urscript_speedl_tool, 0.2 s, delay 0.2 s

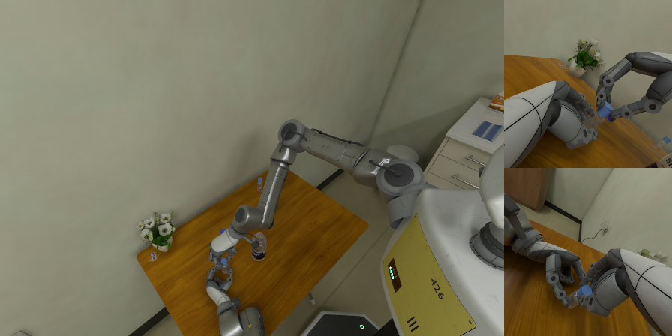R -110 933 488, 0 100 0, -93 -1 -36, 13, tips 16 35 133, 26 63 135, 6 64 135, -11 58 131. L -110 984 482, 27 24 93, 96 0 -28, 22, tips 16 -33 134, 26 -71 136, 7 -70 136, -11 -47 60. Camera 1017, 0 67 74, 100 0 0

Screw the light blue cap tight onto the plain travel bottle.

speedl(in_tool([0.000, 0.000, 0.000, 0.00, 0.00, 0.00]), a=5) # right
rq_move(255) # right
set_thumb([0.000, 0.000, 0.000]) # right
set_index([0.000, 0.000, 0.000]) # right
set_middle([0.000, 0.000, 0.000]) # right
set_ring([0.000, 0.000, 0.000]) # right
speedl(in_tool([0.000, 0.000, 0.000, 0.00, 0.00, 0.00]), a=5) # left
rq_move(239) # left
set_thumb([0.000, 0.000, 0.000]) # left
set_index([0.000, 0.000, 0.000]) # left
set_middle([0.000, 0.000, 0.000]) # left
set_ring([0.000, 0.000, 0.000]) # left
